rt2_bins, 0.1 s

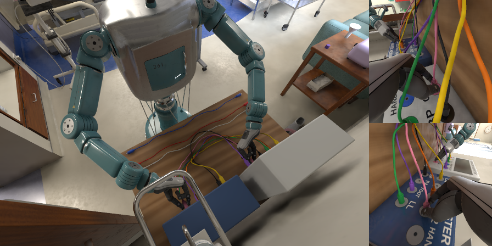R 670 -228 920, 82 1 -58, -1 100 0, 1, tips 17 36 124, 17 59 126, 7 45 63. L 667 115 850, 81 -1 -58, 1 100 0, 0, tips 17 -37 124, 16 -60 125, 7 -45 62. Base. Camera 728 -239 1582, -45 24 -86, 51 86 -3

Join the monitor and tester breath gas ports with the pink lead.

0 127 129 128 128 128 128 252 128 126 128 128 130 129 128 128 128 127 127 128 128 128 128 252 128 130 128 128 127 128 128 128 128 128 128 128
